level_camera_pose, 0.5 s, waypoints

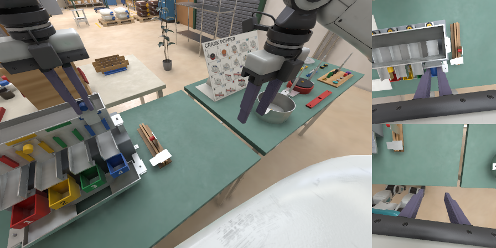R 184 268 295, 0 100 0, 89 0 46, 59. L -271 241 293, 0 100 0, 82 0 57, 16. Base. Head -27 46. Camera 1361, 0 72 69, 100 0 0
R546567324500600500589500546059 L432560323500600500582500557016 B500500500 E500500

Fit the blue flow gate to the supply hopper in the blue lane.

R546567324500600499589501546059 L432567323500600500583500556011
